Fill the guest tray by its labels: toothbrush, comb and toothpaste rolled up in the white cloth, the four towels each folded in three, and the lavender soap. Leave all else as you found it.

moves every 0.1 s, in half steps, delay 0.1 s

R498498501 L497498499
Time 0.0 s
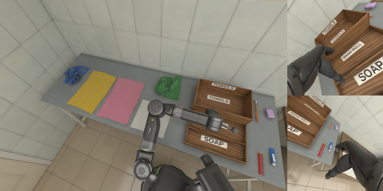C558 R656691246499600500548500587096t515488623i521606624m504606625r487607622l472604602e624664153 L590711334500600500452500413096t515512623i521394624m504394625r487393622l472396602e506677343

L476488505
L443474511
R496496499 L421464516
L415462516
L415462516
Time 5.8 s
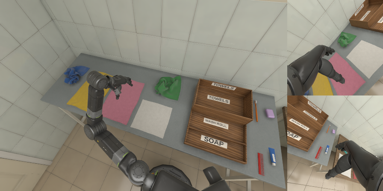C558 R656671246500600500548500587096t515488623i521606624m504606625r487607622l472604602e637656155 L459659366500600500437500422096t515512623i521394624m504394625r487393622l472396602e419676315

B502503524
B503505539
B504506552
B505507562
B506508569
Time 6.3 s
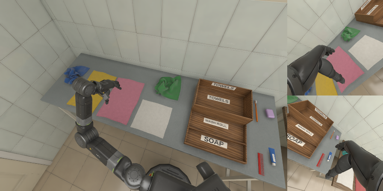C558 R651671266500600500536500593096t515488623i521606624m504606625r487607622l472604602e643656169 L440659358500600500448500415096t515512623i521394624m504394625r487393622l472396602e409676305

B506508571
B505508571
B505507566
B505507560
B504506549
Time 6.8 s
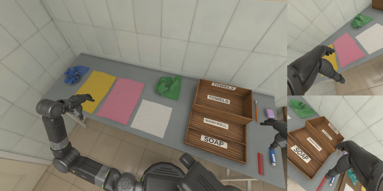C558 R634671302500600500511500599096t515488623i521606624m504606625r487607622l472604602e652656207 L406659336500600500472500404096t515512623i521394624m504394625r487393622l472396602e390676277

B503504536
B502502520
hold
hold
hold
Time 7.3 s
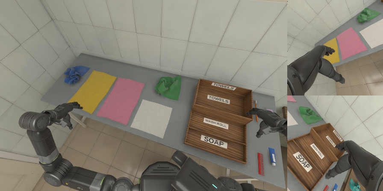C558 R626671313500600500502500600096t515488623i521606624m504606625r487607622l472604602e652656223 L396659327500600500481500402096t515512623i521394624m504394625r487393622l472396602e384676263

L501498502
hold
hold
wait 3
Ri498500500m500487500r500495501
Ri496500500m500461491r500472499l501485506
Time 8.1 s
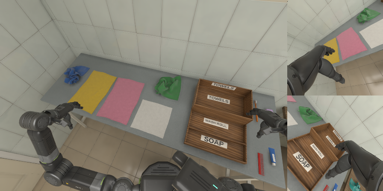C558 R626671313500600500502500600096t515488623i521606624m504606625r487607622l472604602e652656223 L396659327500600500481500402096t515512623i521394624m504394625r487393622l472396602e384676263

Ri495500500m501443468r501440477l505454502
Rm502453453r502441452l507436478
Ri498500500m502476459r504465447l506452454
Rr502491467l504480458
Rl501499479
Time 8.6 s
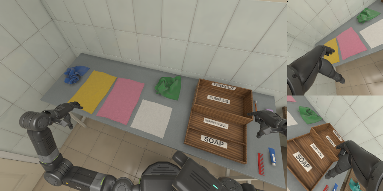C558 R626671313500600500502500600071t515488623i516604624m506544578r490540573l478537574e652656223 L396659327500600500481500402096t515512623i521394624m504394625r487393622l472396602e384676263

Rr500500497l500502494
R507506496500494500500l501501496
R522524483500482500500t500507502i500493502m500500499r500501498
R533540471500472500500t500501500i500499500r500500499
R539544465500468500500t500504501i500496501
